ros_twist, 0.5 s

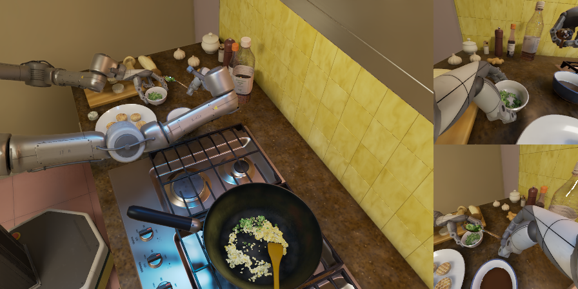R 782 -196 1049, -36 50 -79, 81 59 1, 0, tips 18 40 122, 20 56 124, 7 48 71, -11 46 63. L 714 -30 942, 16 -63 -76, -99 -10 -12, 76, tips 11 -5 134, 26 -100 136, 7 -94 135, -11 -47 60. Camera 285 -993 1814, 40 52 -76, 79 -61 1

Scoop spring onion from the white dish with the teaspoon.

right_twist: {linear: {x: -0.029, y: -0.201, z: 0.053}, angular: {x: -0.05, y: -0.04, z: -0.15}}
right_gripper: {position: 0.000}
right_thumb: {thumb_x: 0.000, thumb_y: 0.000, thumb_z: 0.000}
right_index: {index_x: 0.000, index_y: 0.000, index_z: 0.000}
right_middle: {middle_x: 0.000, middle_y: 0.000, middle_z: 0.000}
right_ring: {ring_x: 0.000, ring_y: 0.000, ring_z: 0.000}
left_twist: {linear: {x: 0.000, y: -0.001, z: 0.000}, angular: {x: 0.00, y: 0.00, z: 0.00}}
left_gripper: {position: 0.061}
left_thumb: {thumb_x: 0.000, thumb_y: 0.000, thumb_z: 0.000}
left_index: {index_x: 0.000, index_y: 0.000, index_z: 0.000}
left_middle: {middle_x: 0.000, middle_y: 0.000, middle_z: 0.000}
left_ring: {ring_x: 0.000, ring_y: 0.000, ring_z: 0.000}
